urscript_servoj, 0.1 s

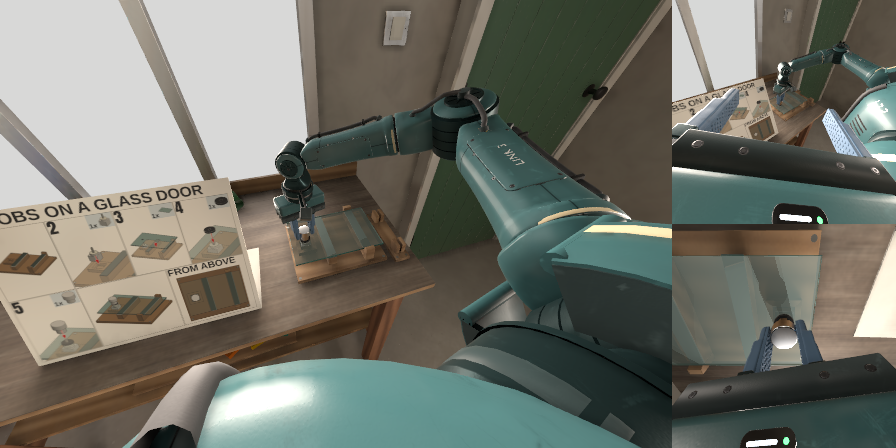R joints 98 31 -113 87 98 -71 50, 513 -162 76, 1 0 -100, -5 100 -1, 31. L joints 26 49 56 137 -54 93 4, 245 267 444, 54 -82 -18, -84 -54 -9, 110. Torso joints 352. Base. Head -28 44. Camera 102 -39 505, 64 -34 -69, -47 -88 0
servoj([1.7089, 0.5482, -1.9780, 1.5121, 1.7072, -1.2464, 0.8718]) # right
rq_move(184) # right
servoj([0.4563, 0.8631, 0.9852, 2.3926, -0.9350, 1.6254, 0.0619]) # left
rq_move(0) # left
set_torso([0.352])
set_base([0.000, 0.000, 0.0000])
set_head([-0.4906, 0.7605])

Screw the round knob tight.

servoj([1.7088, 0.5405, -1.9925, 1.5050, 1.7129, -1.2359, 1.3578]) # right
rq_move(209) # right
servoj([0.4482, 0.8462, 0.9943, 2.4000, -0.9368, 1.6352, 0.0568]) # left
set_torso([0.356])
set_base([0.000, 0.000, -0.0001])
set_head([-0.4882, 0.7604])
